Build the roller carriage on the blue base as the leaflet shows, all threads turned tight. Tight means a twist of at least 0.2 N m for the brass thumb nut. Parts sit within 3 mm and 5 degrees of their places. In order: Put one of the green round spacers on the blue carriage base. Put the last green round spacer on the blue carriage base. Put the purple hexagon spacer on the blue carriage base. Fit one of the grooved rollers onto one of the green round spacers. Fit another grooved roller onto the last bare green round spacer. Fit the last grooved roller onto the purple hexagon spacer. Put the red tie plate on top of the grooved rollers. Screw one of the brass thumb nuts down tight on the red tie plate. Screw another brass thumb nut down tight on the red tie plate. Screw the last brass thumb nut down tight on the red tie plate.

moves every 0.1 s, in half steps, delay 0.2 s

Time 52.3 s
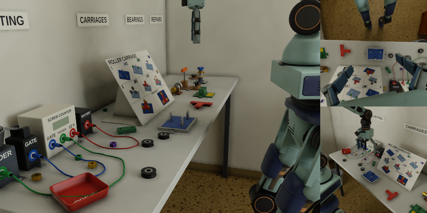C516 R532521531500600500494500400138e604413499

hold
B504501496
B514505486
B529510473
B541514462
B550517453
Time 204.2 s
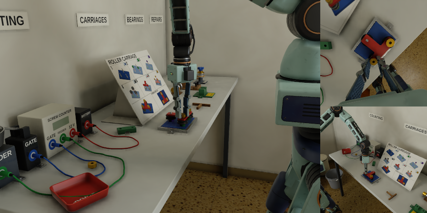C516 R517585520499600499583501556028e518456457

R498500499501446498500
R498500499500414500500e517482516
R502500501498398499500
R502500501498396499500
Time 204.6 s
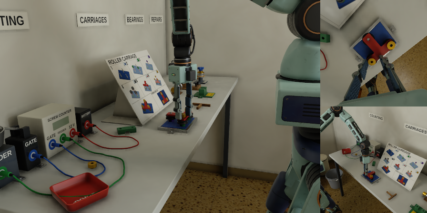C516 R518586520500600500568500574044e519455458

R499498502498394499500
R500498500498396499500
R498500499498396499500
R500502500497396501500
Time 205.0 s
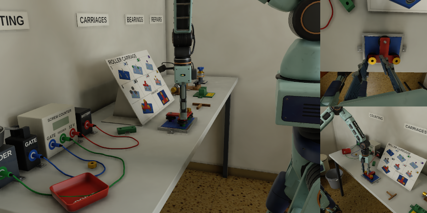C516 R518586521501600500497500600044e524450463

R499500502497396501500
R500500500500398500500
R498498499500396500500
R501500498498394499500
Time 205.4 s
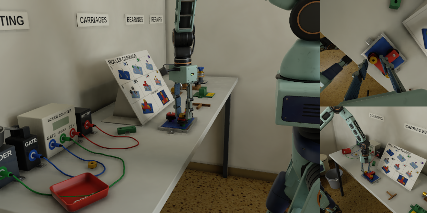C516 R519586521500600500427500569044e530446470

R500500500498394499500
R500500500498398499500e525492523
R500500500498396499500
R497500501499398502500
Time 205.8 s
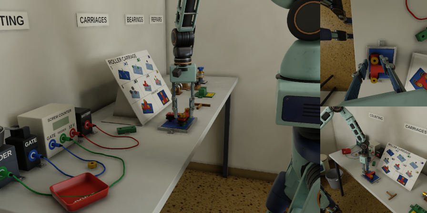C516 R519586521500600500400500497044e537443476

R497500501499396502500
R501500498498398499500
R501500498500398500500
R500500500500396500500
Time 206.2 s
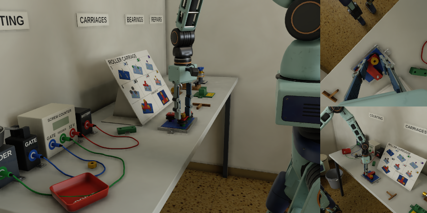C516 R519586521500600500432500427044e543442482

R500500500500396500500
R498500499498398499500
R500500500498398499500
R500500500499396502500
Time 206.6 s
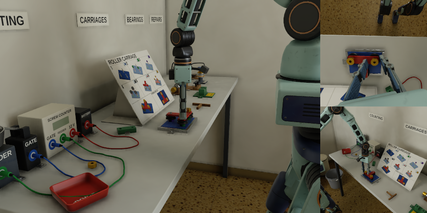C516 R519586521500600501503501400044e550442487

R501500498499396502500e528502520
R501500498500404500470
R498500499500436500500
R499500502500472500500
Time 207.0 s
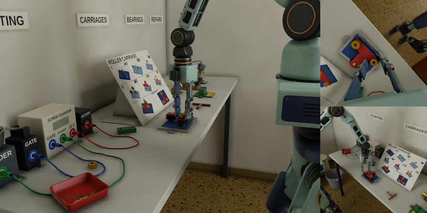C516 R519586521500600500572500431043e556442492

hold
hold
R502500501500516500500
R502500501500536500500
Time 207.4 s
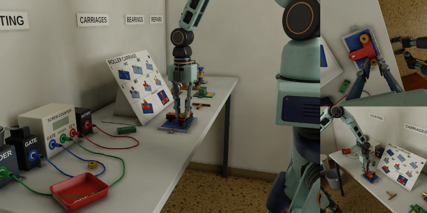C516 R519586521500600500590500456024e558443494

R502500501500566500500
R502500501500592500500
R502500501500606500500
R502500501501606498500
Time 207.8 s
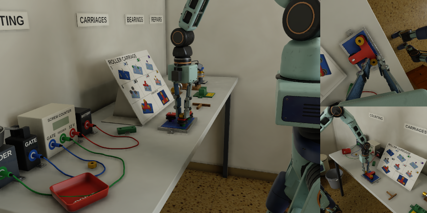C516 R519586521500600500575500434024e556442492

R501500503501608498500
R501502503501606498500
R502502505501606498500
R502502505501606498500
